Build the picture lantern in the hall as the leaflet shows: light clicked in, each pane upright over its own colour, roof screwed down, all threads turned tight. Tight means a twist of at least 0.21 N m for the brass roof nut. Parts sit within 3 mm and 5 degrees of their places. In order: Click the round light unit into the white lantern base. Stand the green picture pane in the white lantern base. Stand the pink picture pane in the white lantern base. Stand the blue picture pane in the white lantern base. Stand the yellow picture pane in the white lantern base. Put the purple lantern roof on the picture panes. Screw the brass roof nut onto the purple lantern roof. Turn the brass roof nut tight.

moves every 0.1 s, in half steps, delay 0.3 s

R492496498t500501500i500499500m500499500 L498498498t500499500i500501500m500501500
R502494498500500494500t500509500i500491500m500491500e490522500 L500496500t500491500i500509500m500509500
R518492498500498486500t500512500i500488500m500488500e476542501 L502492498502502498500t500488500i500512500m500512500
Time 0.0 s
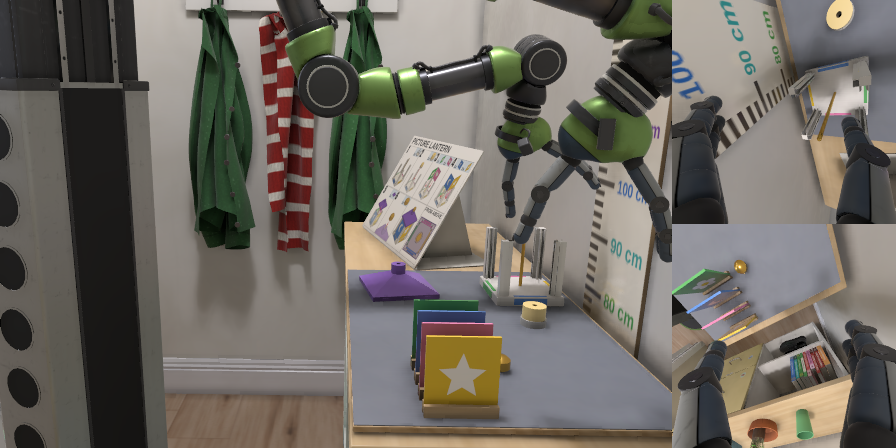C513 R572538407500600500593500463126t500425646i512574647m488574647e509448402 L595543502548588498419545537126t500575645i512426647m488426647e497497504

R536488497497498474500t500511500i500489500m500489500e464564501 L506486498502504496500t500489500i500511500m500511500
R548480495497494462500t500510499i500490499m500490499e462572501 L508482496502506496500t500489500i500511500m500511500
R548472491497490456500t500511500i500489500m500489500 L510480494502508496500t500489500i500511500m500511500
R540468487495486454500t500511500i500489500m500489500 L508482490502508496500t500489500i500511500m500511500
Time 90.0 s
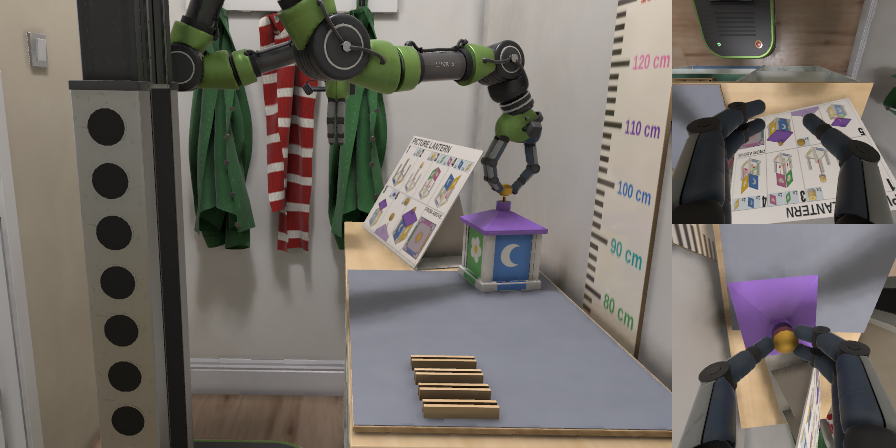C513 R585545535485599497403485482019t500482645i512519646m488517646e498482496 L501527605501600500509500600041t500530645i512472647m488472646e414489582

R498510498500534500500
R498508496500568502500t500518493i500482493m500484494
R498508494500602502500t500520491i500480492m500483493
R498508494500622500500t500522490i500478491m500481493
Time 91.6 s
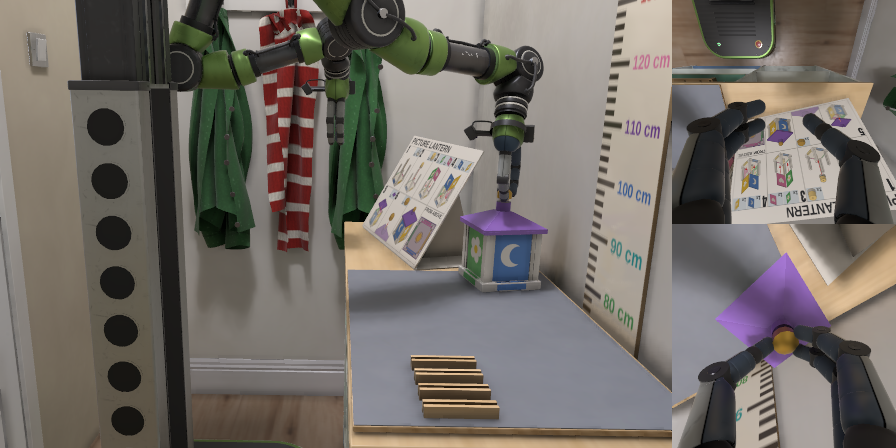C513 R584547533510599513556483581018t500482644i512518645m488516645e513468503 L501527605501600500509500600041t500530645i512472647m488472646e414489582

R494506504500636502500
R496506504502636502500
R498506504502636502500
R498506504502636502500
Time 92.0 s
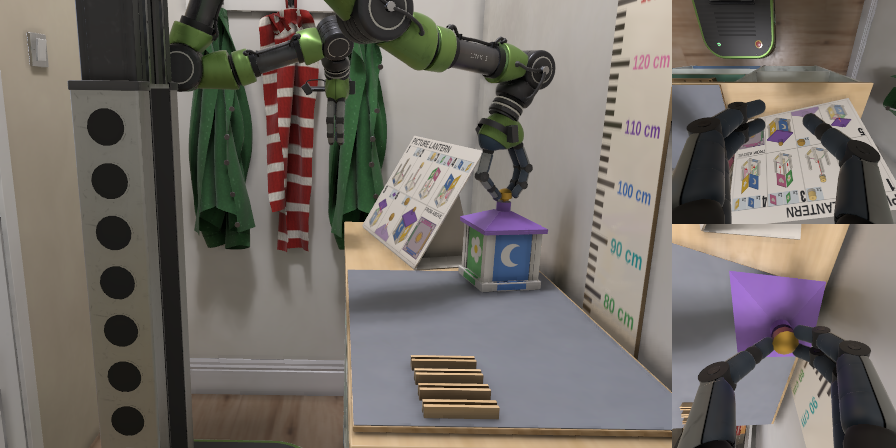C513 R583547533516599502597484515018t500482644i512518645m488516645e515467501 L501527605501600500509500600041t500530645i512472647m488472646e414489582

R498506504502636500500
R500506504502636500500
R500506502502636500500
R502506502502636500500
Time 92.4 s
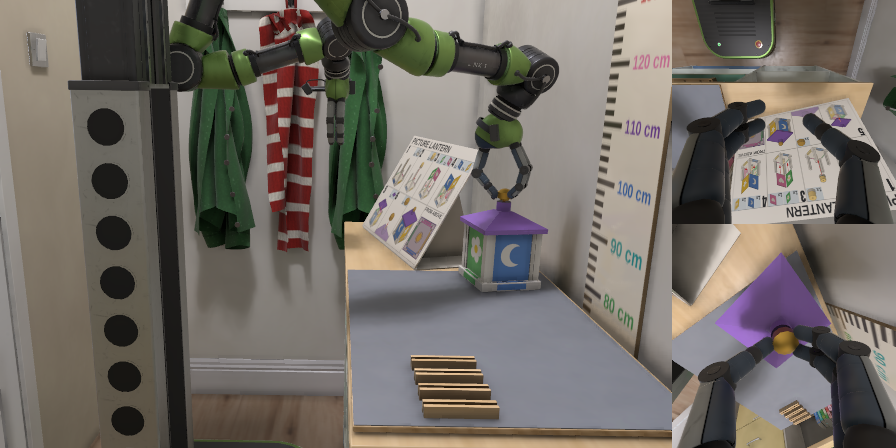C513 R583547534512599489578484439018t500482644i512518645m488516645e512472498 L501527605501600500509500600041t500530645i512472647m488472646e414489582

R502506502502636498500
R504506500502636498500
R504506500502634498500
R504506498502628498500
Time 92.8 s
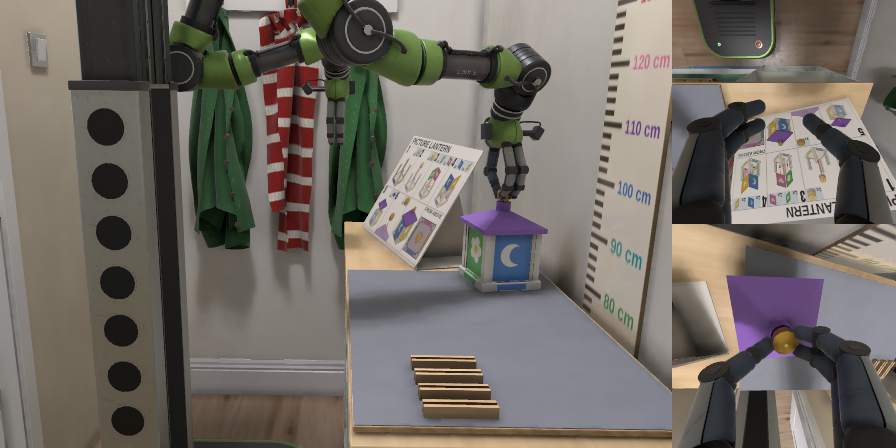C513 R583547535501599483509483402018t500482644i512519645m488516645e505478495 L501527605501600500509500600041t500530645i512472647m488472646e414489582

R504506498502608498500
R502506498502584496500
R502506498500552498500
hold
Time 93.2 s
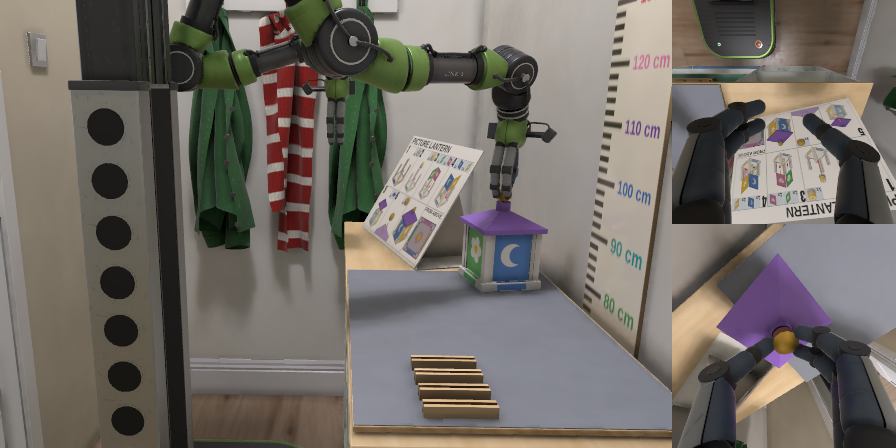C513 R584547535489599488438484423018t500482644i512519645m488516645e500481494 L501527605501600500509500600041t500530645i512472647m488472646e414489582

hold
R500506498500502498500
hold
hold
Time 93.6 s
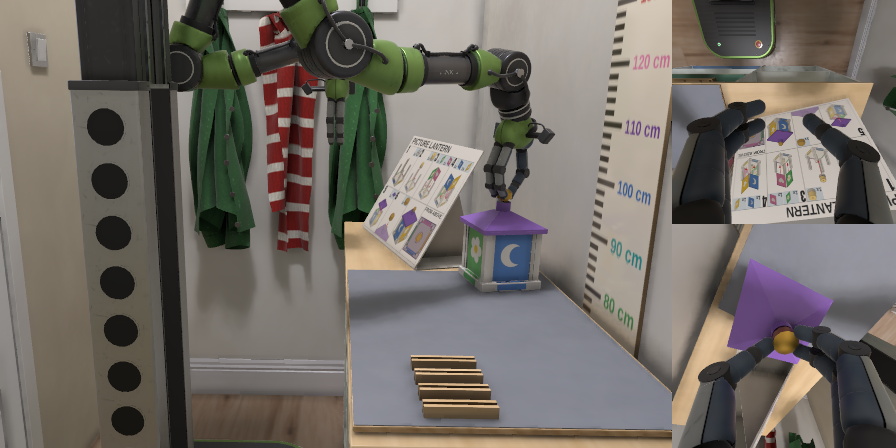C513 R584547535487599490422484439018t500482644i512519645m488516645e499482494 L501527605501600500509500600041t500530645i512472647m488472646e414489582

Rt500517494i500484494m500486495
Rt500506498i500494498m500495498
Rt500499500i500501500m500501500
Rt500498500i500501500m500502500
Rt500496500i500502500m500502500
R498502498t500496500i500503500m500503500
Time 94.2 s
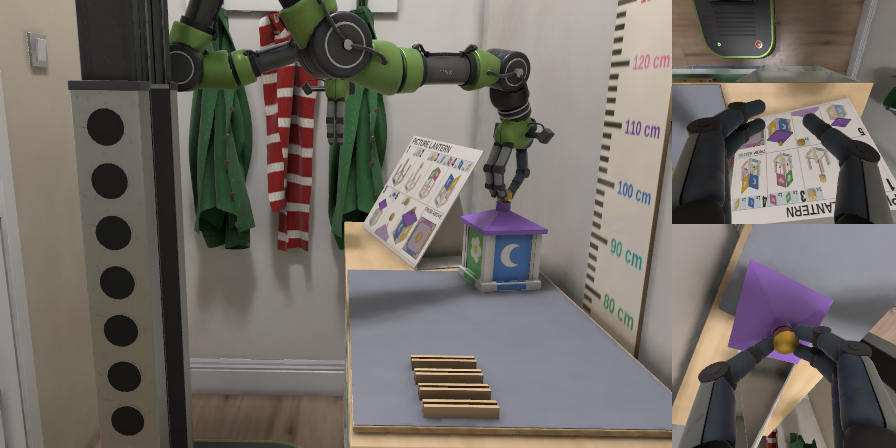C513 R584547535488599491422485439020t500482644i512520646m488517646e499482494 L501527605501600500509500600041t500530645i512472647m488472646e414489582

Rt500495500i500504500m500506500
Rt500496501m500507501
R496496498500494500500t500496501i500502501m500504501
R498492498502466500500
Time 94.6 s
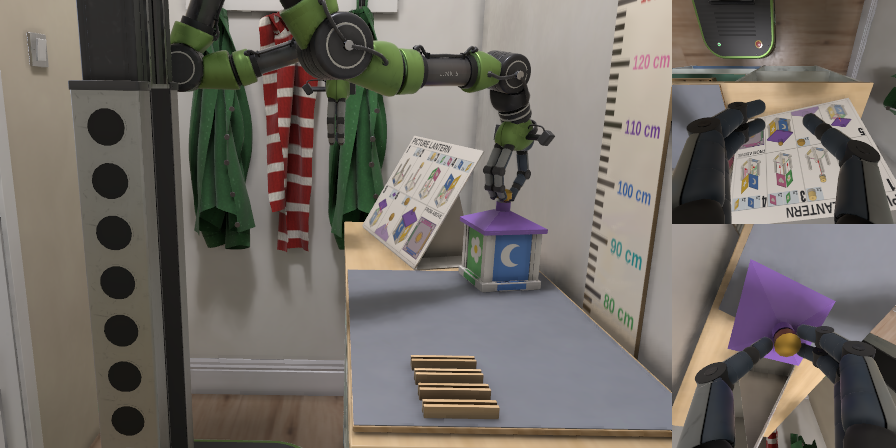C513 R585548535488599491422485439027t500478644i512523646m488521646e499482494 L501527605501600500509500600041t500530645i512472647m488472646e414489582

R498488496502432498500
R498488496502398498500
R496494498502380500500
R496496500502370500500
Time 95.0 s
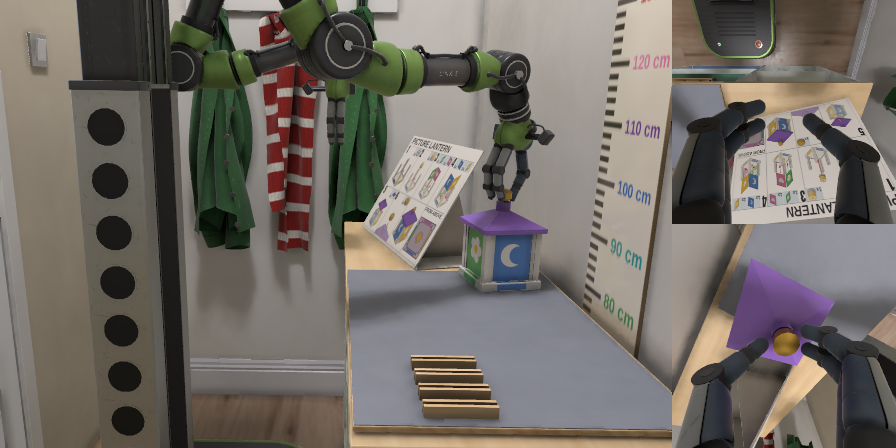C513 R584547535489599489429485431035t500474645i512526647m488526647e499482494 L501527605501600500509500600041t500530645i512472647m488472646e414489582

R496498500502368500500
R496498500502366500500
R496498500500366502500
R496498498500366502500
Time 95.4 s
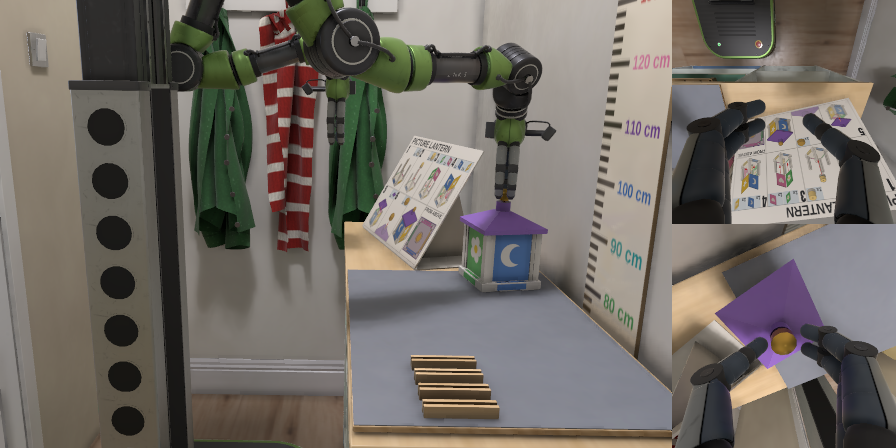C513 R584546534499599485492485401036t500473645i512526647m488526647e504479494 L501527605501600500509500600041t500530645i512472647m488472646e414489582

R496498498500366502500
R494498498500368502500
R494498498500368502500
R496498496500368502500
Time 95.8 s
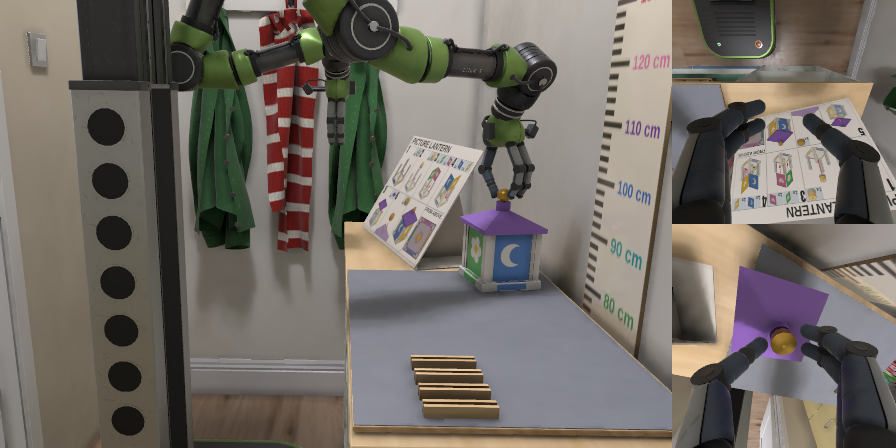C513 R584546534510599489567485427036t500473645i512526647m488526647e512472497 L501527605501600500509500600041t500530645i512472647m488472646e414489582

R498496496500366502500
R498496496500366502500
R496498496500366500500
R498498496500366500500
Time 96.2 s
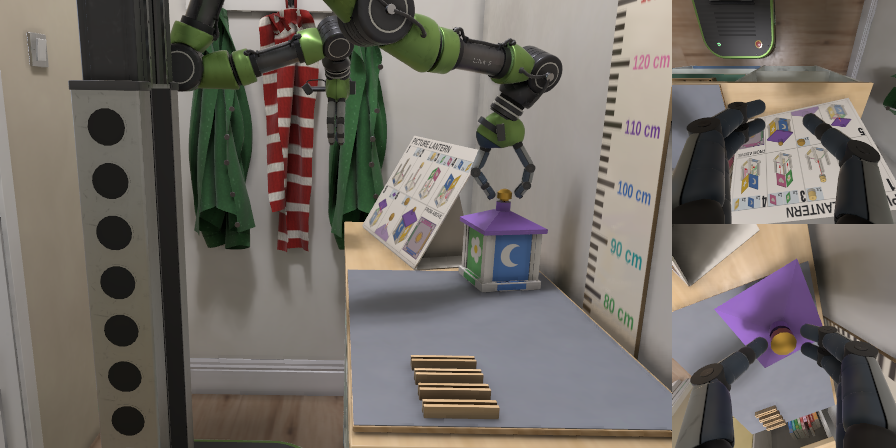C513 R584546534514599500599486497036t500473645i512526647m488526647e517466501 L501527605501600500509500600041t500530645i512472647m488472646e414489582

R498498496498366500500
R500498496498366500500
R500498496498368500500
R500498498498368498500
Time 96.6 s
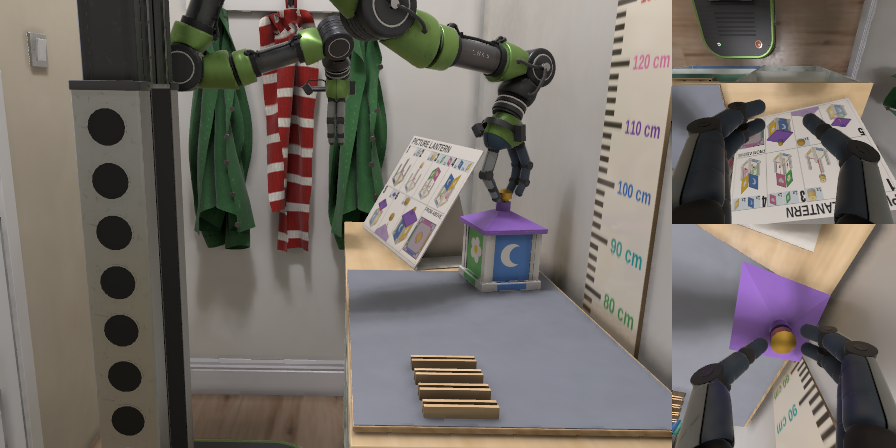C513 R584546534510599511570485570036t500473645i512526647m488526647e515467504 L501527605501600500509500600041t500530645i512472647m488472646e414489582

R500498498498366498500
R500500498500366498500
R500498498500366500500
R500498500500368498500
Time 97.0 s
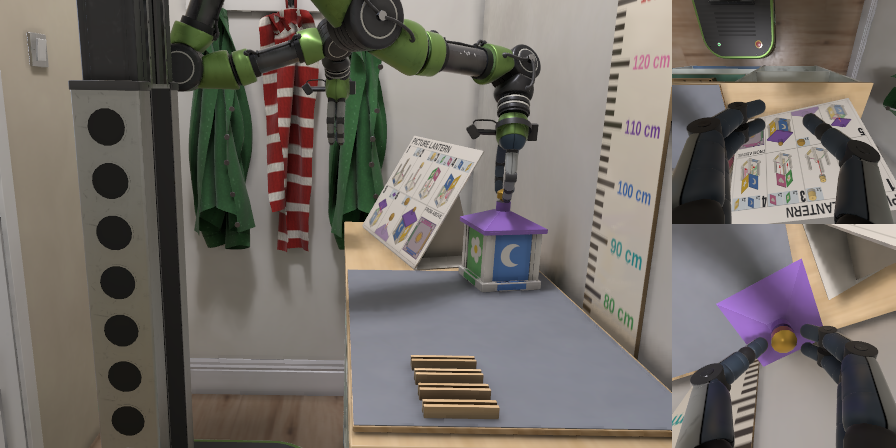C513 R584546534499599514497486599036t500473645i512526647m488526647e508473503 L501527605501600500509500600041t500530645i512472647m488472646e414489582

R500498500500368498500
R500500500500368498500
R500500500500372498500
R500498500500392498500
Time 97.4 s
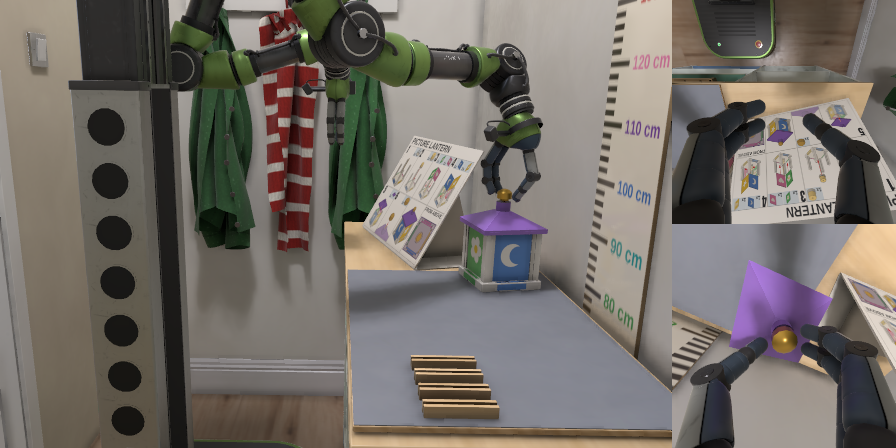C513 R585546534489599510426485566036t500473645i512526647m488526647e501479499 L501527605501600500509500600041t500530645i512472647m488472646e414489582

R500498500500418498500
R498498498502452498500
R498500498
hold
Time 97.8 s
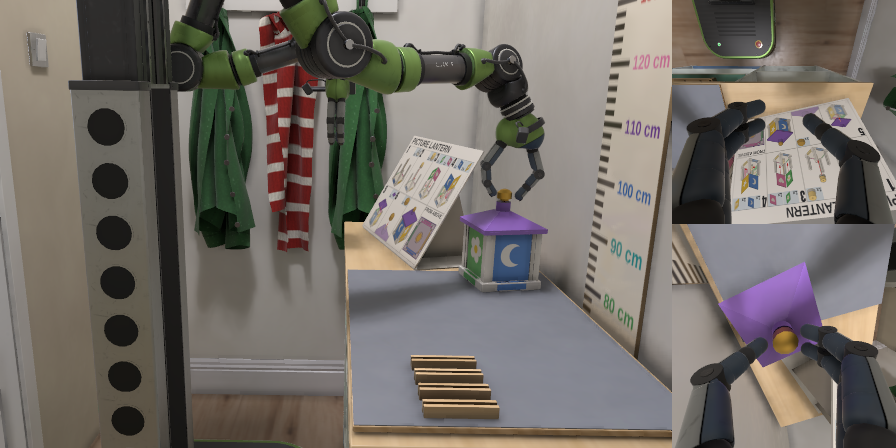C513 R585546534486599500401486500036t500473645i512526647m488526647e498482496 L501527605501600500509500600041t500530645i512472647m488472646e414489582

hold
R498498498500500500500
hold
Rt500503501i500496500m500495500
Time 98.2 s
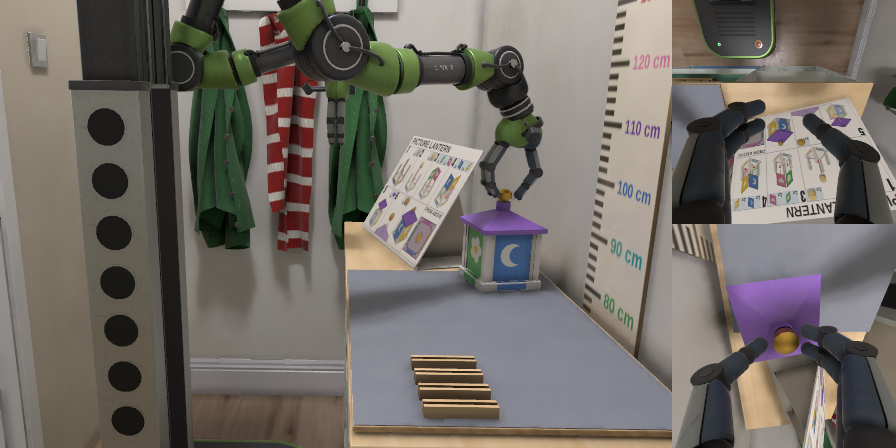C513 R585546534486599498402486486036t500473645i512526647m488526647e497483495 L501527605501600500509500600041t500530645i512472647m488472646e414489582

Rt500504501i500495500
Rt500504500i500495500m500494500
Rt500506500i500495500m500494500
Rt500506500i500495500m500494500
Rt500505500i500495500m500500499
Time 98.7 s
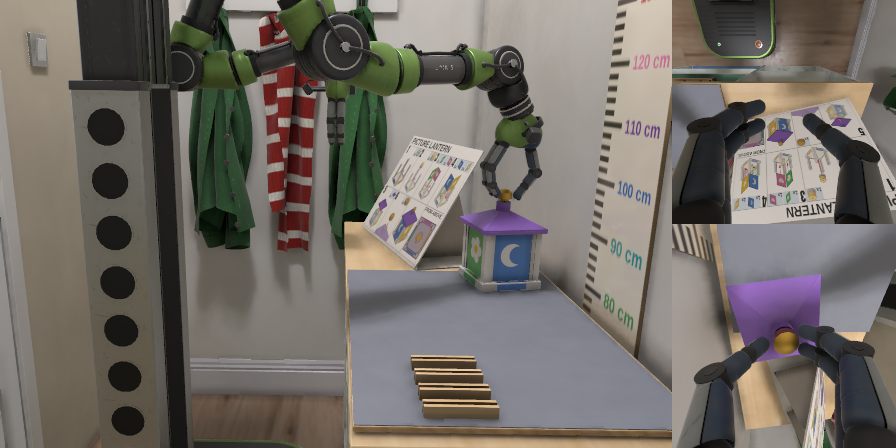C513 R585546534486599498402486485028t500477646i512522647m488522647e497483495 L501527605501600500509500600041t500530645i512472647m488472646e414489582

Rt500504498i500496498m500495498
Rt500514494i500489496m500487496
Rt500519491i500485494m500483494
Rt500518492
R498498500500506500500t500517493
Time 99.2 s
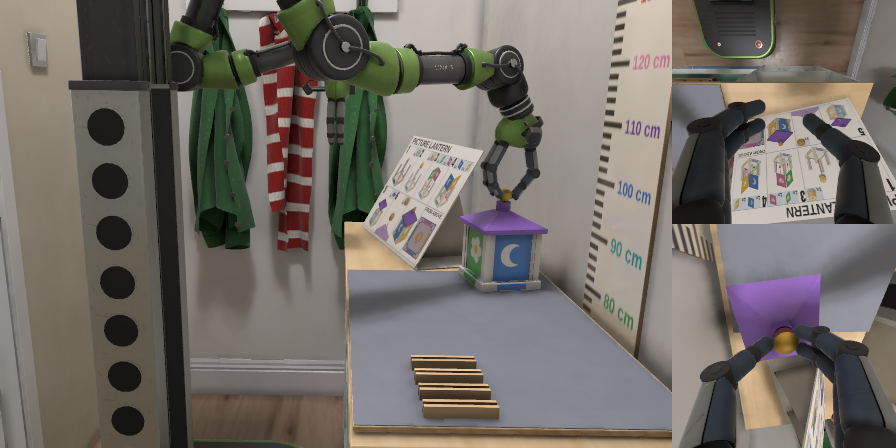C513 R585546534486599498402486486022t500481646i512519647m488520647e497483495 L501527605501600500509500600041t500530645i512472647m488472646e414489582

R498502498500536500500
R496508496500570500500
R496508496500604500500t500518493i500485495m500483494
R496508496500624500500t500520491i500483494m500481493
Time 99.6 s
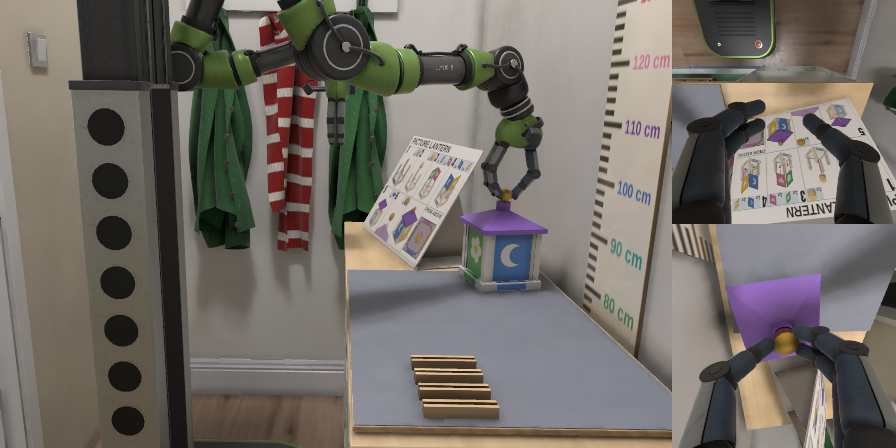C513 R585546534486599499401486492019t500482645i512518646m488519647e498483495 L501527605501600500509500600041t500530645i512472647m488472646e414489582

R496508496498636500500t500523489i500481493m500479492
R496508498498638500500i500481492m500478491
R494506498498640500500t500523489
R494506498498640500500i500480492
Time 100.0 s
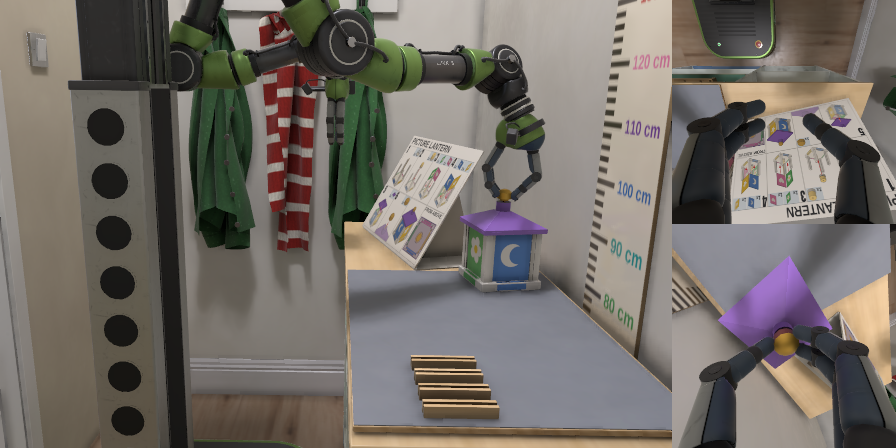C513 R585547533488599509418485556019t500483644i512518646m488519646e501480499 L501527605501600500509500600041t500530645i512472647m488472646e414489582

R494506500498640500500
R496506500498638502500
R496506500498638502500
R494506500500638502500
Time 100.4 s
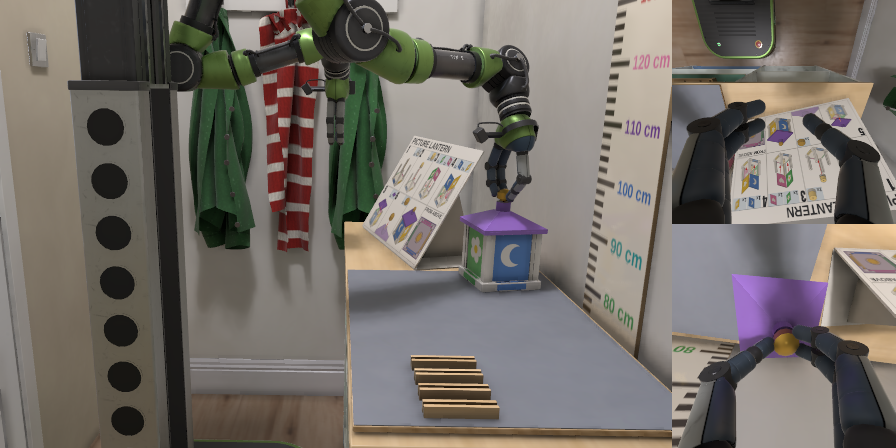C513 R584547533499599515487485598018t500482644i512517646m488518646e508473503 L501527605501600500509500600041t500530645i512472647m488472646e414489582

R494506500500640502500
R494506502500640502500
R496506502500640504500
R496506502502640502500
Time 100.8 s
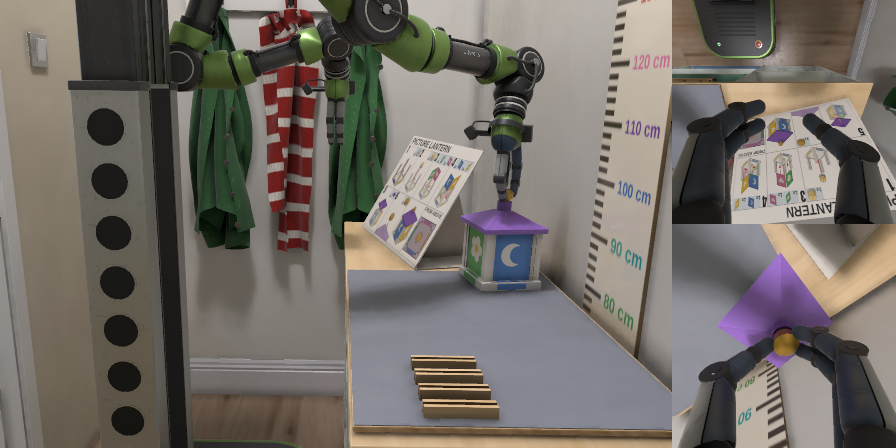C513 R584547534510599511564485575018t500482644i512517645m488518646e515467504 L501527605501600500509500600041t500530645i512472647m488472646e414489582

R496506502502640502500
R496508500502640502500
R498506500502638502500
R500506500502638500500
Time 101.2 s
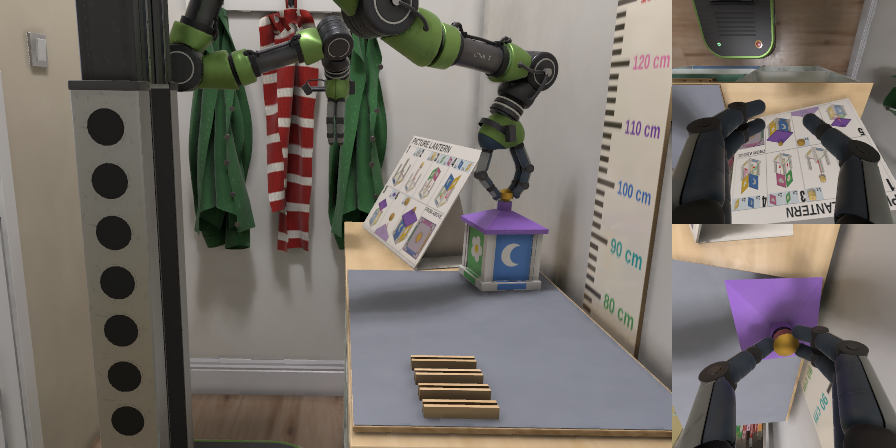C513 R584547534515599499599485502018t500482644i512517645m488518646e517466502 L501527605501600500509500600041t500530645i512472647m488472646e414489582

R500506500504640500500i500482493m500479492
R502506498504640500500
R502506498504640500500
R502506498502640500500
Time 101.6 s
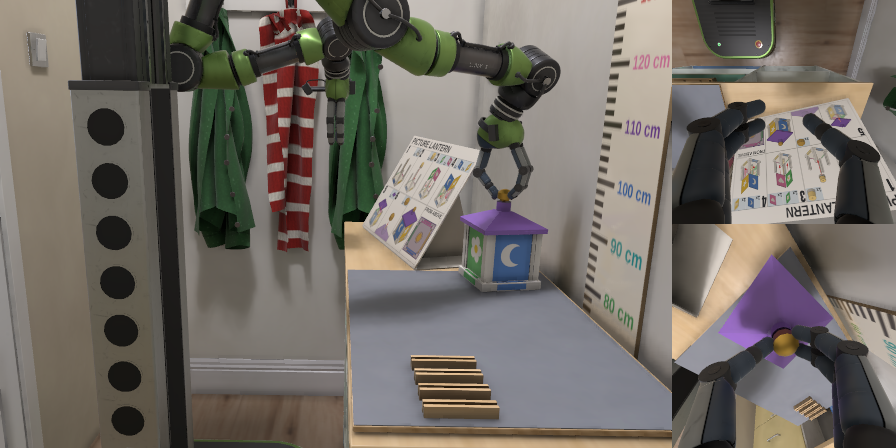C513 R584547535510599488568485428018t500482644i512517645m488518646e512472497 L501527605501600500509500600041t500530645i512472647m488472646e414489582

R502506496502638498500
R502506496502634498500
R500506496502614498500
R500506498502588498500
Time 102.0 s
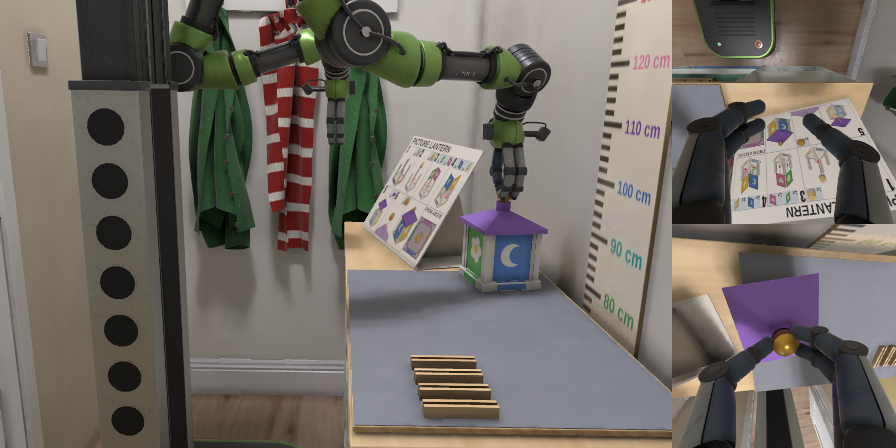C513 R584547535498599485492485401018t500482644i512517645m488518646e504479494 L501527605501600500509500600041t500530645i512472647m488472646e414489582

R500506498502554498500
hold
R498506498500508498500
hold
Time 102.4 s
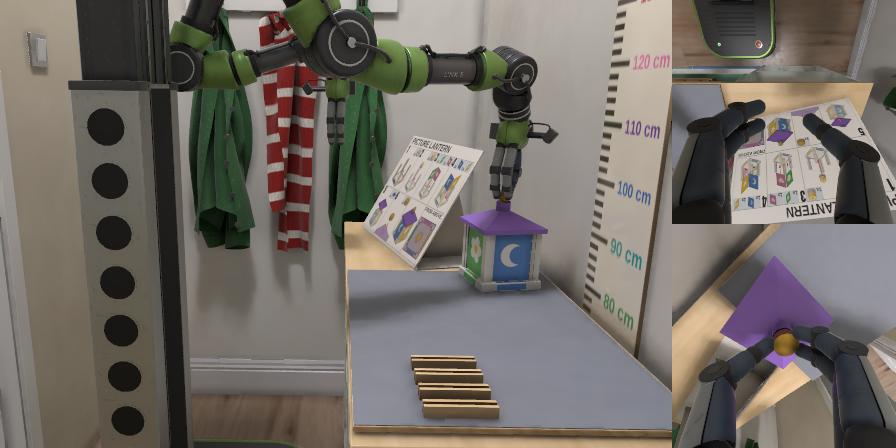C513 R585547534491599489439486422018t500482644i512517646m488518646e500482494 L501527605501600500509500600041t500530645i512472647m488472646e414489582

hold
hold
hold
Rt500516494i500488496m500486495
Rt500504499i500497499m500496499
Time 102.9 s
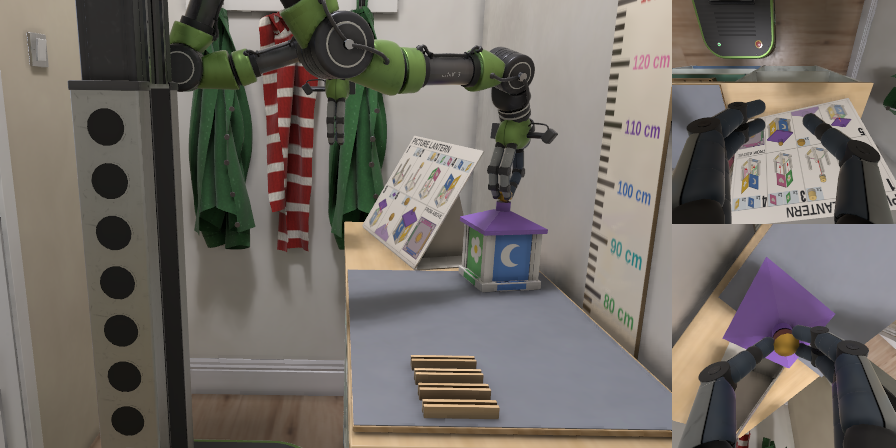C513 R585547534491599489437486424019t500482644i512518646m488519646e499482493 L501527605501600500509500600041t500530645i512472647m488472646e414489582

Rt500499500i500501500m500501500
Rt500497500i500502500m500502500
Rt500496500i500503500m500503500
Rt500495500i500505500m500504500
Rt500495500i500505500m500504500
Rt500496501
R496496500500490500500i500502501
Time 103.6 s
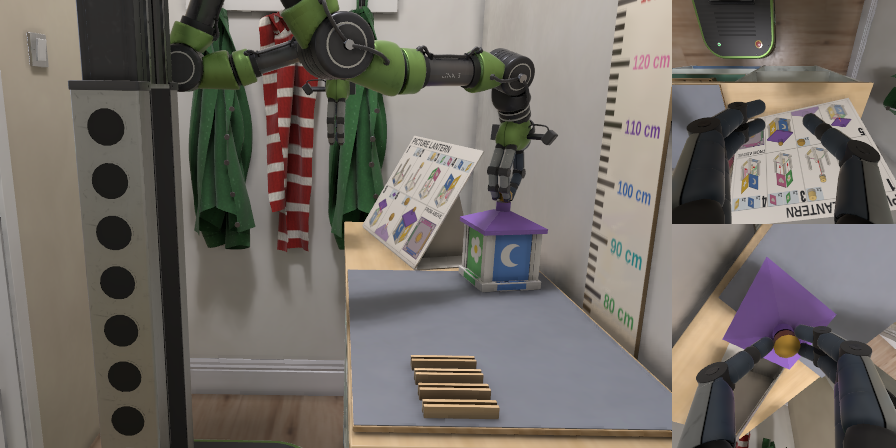C513 R585548534491599489437486424026t500478644i512521646m488522646e499482493 L501527605501600500509500600041t500530645i512472647m488472646e414489582

R496490498500458500500t500498501
R496488498500422500500
R496490498500390500500
R496494500500372500500
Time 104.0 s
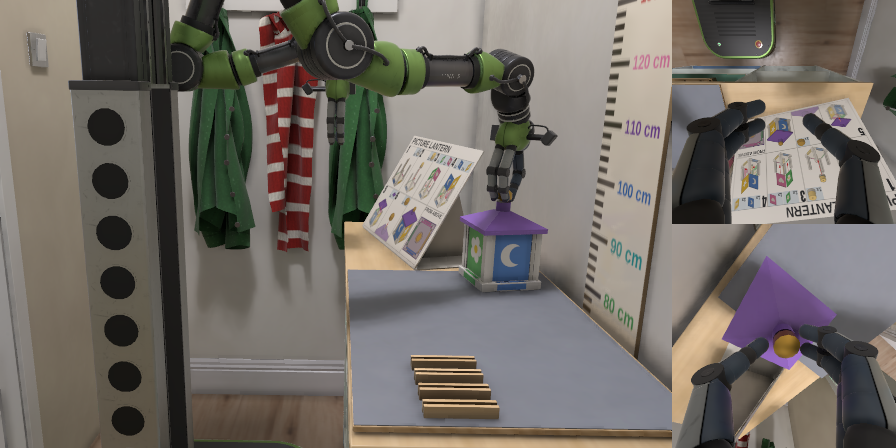C513 R584548535491599489439486422035t500474645i512525646m488526646e499482493 L501527605501600500509500600041t500530645i512472647m488472646e414489582

R496496500502364500500
R494498500502362502500
R494498498502362502500
R496496498500362502500
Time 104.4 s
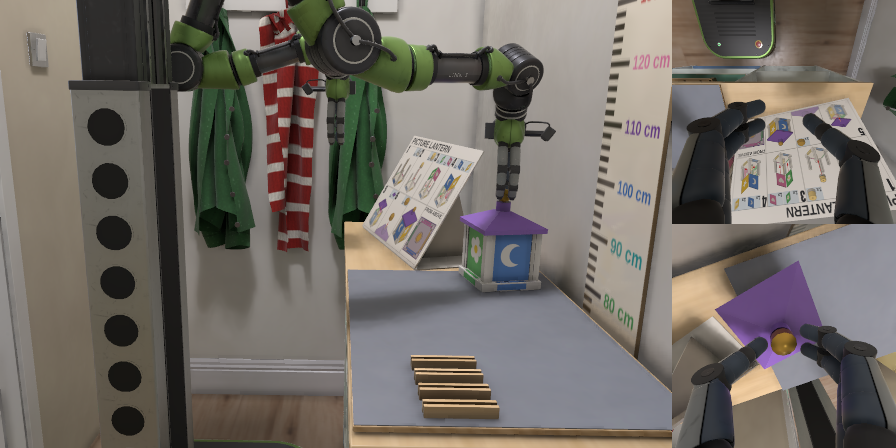C513 R584547534500599485500485401035t500473646i512526647m488526646e505478494 L501527605501600500509500600041t500530645i512472647m488472646e414489582

R496498498500362500500i500501500
R496496498500362502500
R496498496500362502500
R496496496500362502500
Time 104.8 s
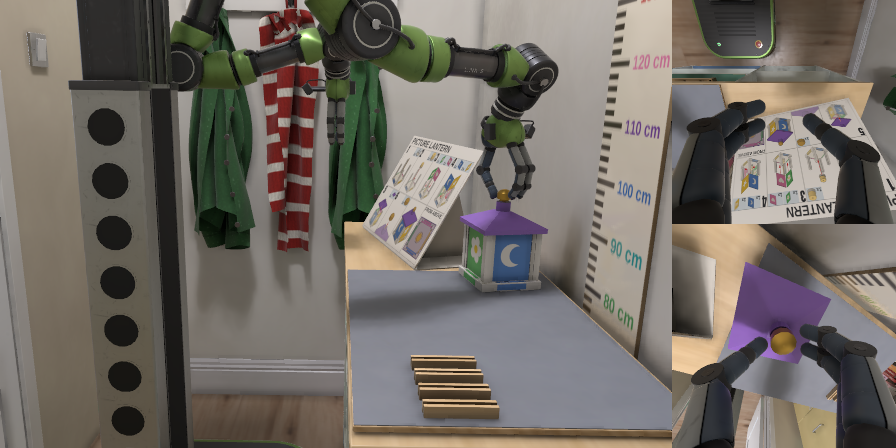C513 R584547534511599490574485434035t500473646i512526647m488526646e512471497 L501527605501600500509500600041t500530645i512472647m488472646e414489582

R496498494500362500500
R496498496498362500500
R498498496498362500500
R500498496498362500500
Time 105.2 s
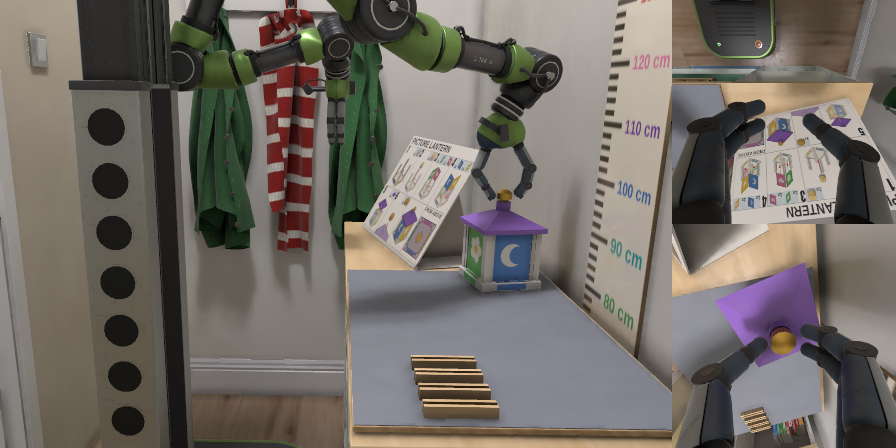C513 R584546534514599502598486511036t500473646i512526647m488526646e517466502 L501527605501600500509500600041t500530645i512472647m488472646e414489582

R500498496498362500500
R500498496498362500500
R500498498498362500500
R500498498498362500500
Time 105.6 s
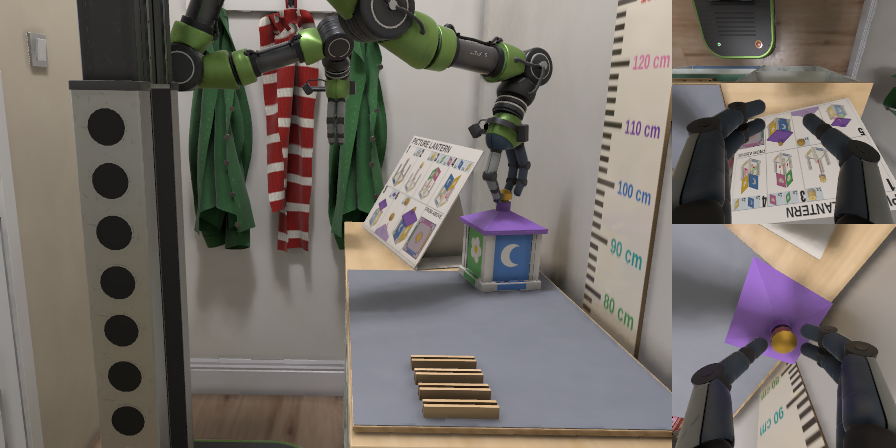C513 R584546534508599512558485580036t500473646i512526647m488526646e514468504 L501527605501600500509500600041t500530645i512472647m488472646e414488582

R500498498500362498500
R500498498500362498500
R500500500500362498500
R500500500500364498500
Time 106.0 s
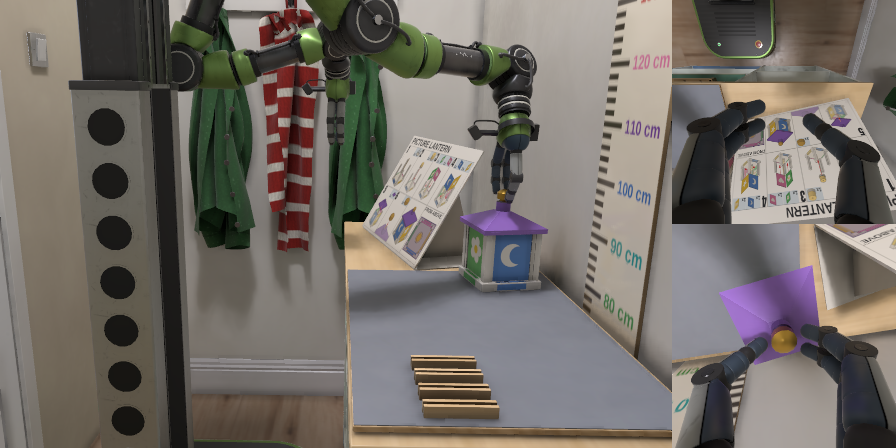C513 R584546534496599514479486597036t500473646i512526647m488526646e506474502 L501527605501600500509500600041t500530645i512472647m488472646e414489582

R500498500500364498500
R500498500500372498500
R500498500500392498500
R500498500502420498500
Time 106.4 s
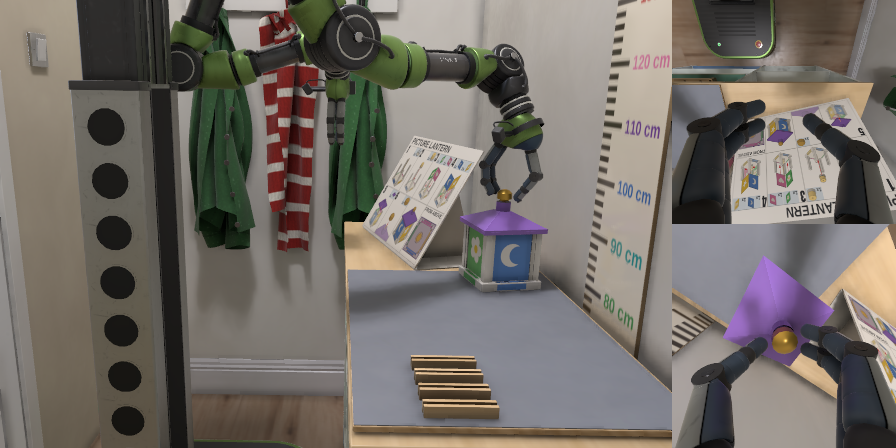C513 R584547534487599507414485549036t500473646i512526647m488526646e500480498 L501527605501600500509500600041t500530645i512472647m488472646e414489582

R500500500502454498500
hold
R498498498
hold
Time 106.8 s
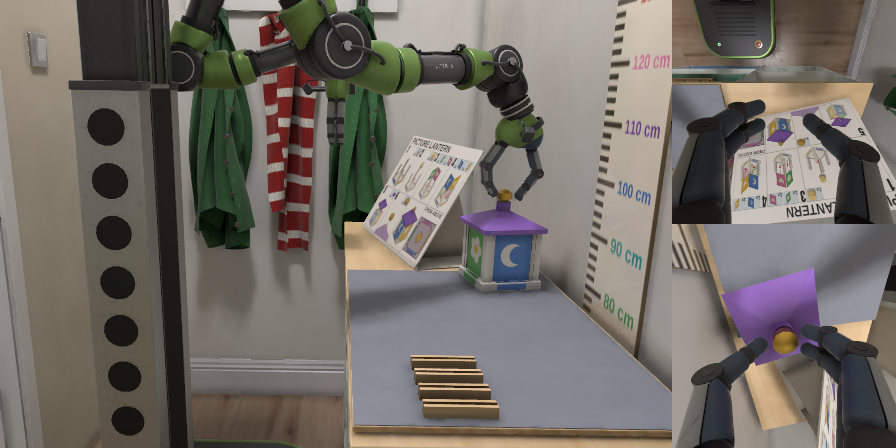C513 R585546534486599498402486490036t500473646i512526647m488526646e497483495 L501527605501600500509500600041t500530645i512472647m488472646e414489582

hold
Rt500505500i500494500m500495500
hold
Rt500505500i500494500
Rt500505500i500494500m500495500
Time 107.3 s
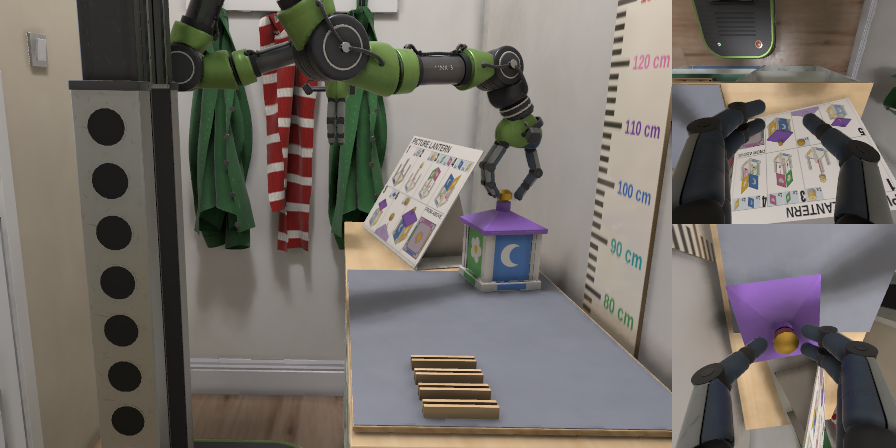C513 R585546534486599498402486486036t500473646i512526647m488526646e497483495 L501527605501600500509500600041t500530645i512472647m488472646e414489582

Rt500505500i500494500m500495500
Rt500505500i500499500m500501500
Rt500507497i500494497m500495498
Rt500516493i500486495m500487496
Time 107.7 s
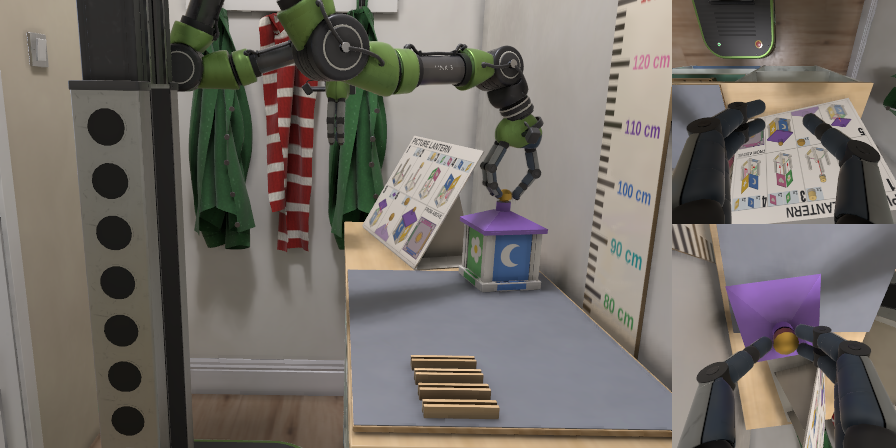C513 R585546534486599498402486486024t500479646i512520647m488521647e497483495 L501527605501600500509500600041t500530645i512472647m488472646e414489582

Rt500524488i500479491m500479492
Rt500524488i500479491
R498500500500510500500t500524488i500479491m500479492
R496504498500542500500
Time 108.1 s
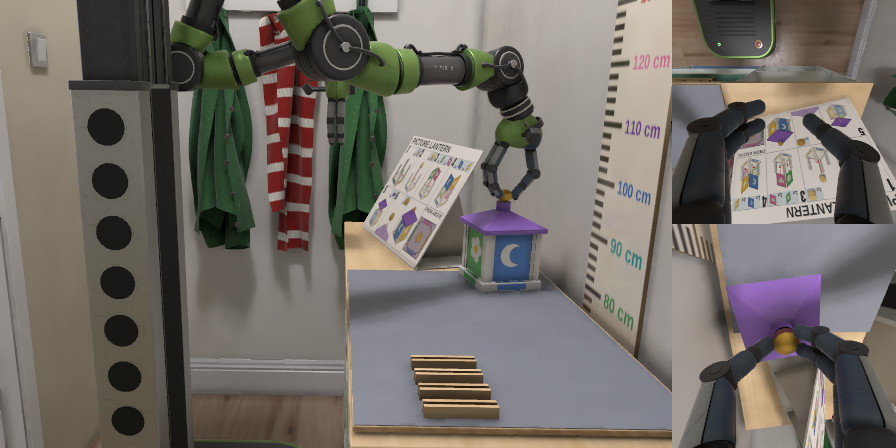C513 R585547534486599498402486486019t500482645i512518647m488519646e497483495 L501527605501600500509500600041t500530645i512472647m488472646e414489582

R496508498500578500500t500523489
R496508496500610500500
R496508496500628500500
R494508498500636500500
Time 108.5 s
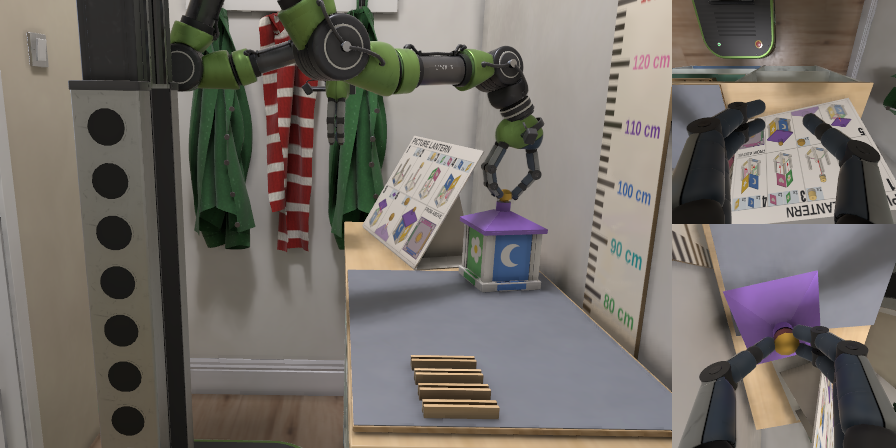C513 R585547534486599501401486506019t500483644i512518646m488519646e498482496 L501527605501600500509500600041t500530645i512472647m488472646e414488582

R496508498498638500500
R496508498498640500500
R496506500498640500500
R496506500498640500500
